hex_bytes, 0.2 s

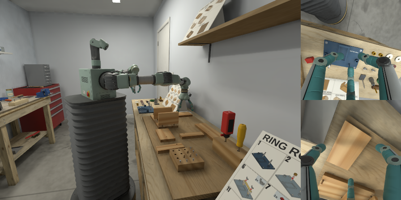R 294 373 1251, 0 100 0, 19 0 -98, 135, tips 0 -76 146, 65 37 146, -65 38 146. L -161 261 1536, -1 100 3, -81 -2 58, 41, tips 0 29 146, 24 -14 147, -25 -15 146. Base. Camera 462, 0 22 97, 100 1 0

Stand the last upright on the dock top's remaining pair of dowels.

8188088C97F080B7FE0D5800800800800800800800800800800800800800800800B4B800800800800800800800800800800800800
